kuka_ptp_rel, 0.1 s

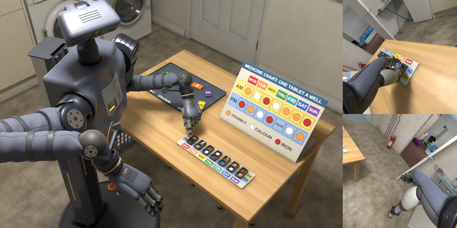R joints 35 122 -20 131 104 -53 31, 383 -379 390, 0 0 -100, 100 0 0, 96, tips 15 -12 123, 21 106 124, 4 106 125, -13 107 122, -28 104 102. L joints -21 23 20 126 62 -84 -52, 334 275 52, 4 -5 -100, -59 81 -7, 0, tips 32 -78 95, 29 -110 121, 5 -40 64, -10 -38 59, -22 -37 54. Torso joints 683. Base. Camera 661 -912 1236, -24 70 -67, 95 33 0

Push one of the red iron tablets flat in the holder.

R: PTP_REL {A1 -0.20, A2 -0.06, A3 0.17, A4 -0.05, A5 -0.06, A6 -0.02, A7 0.08}
L: PTP_REL {A1 0.07, A2 0.02, A3 -0.03, A4 -0.09, A5 0.00, A6 -0.01, A7 0.00}
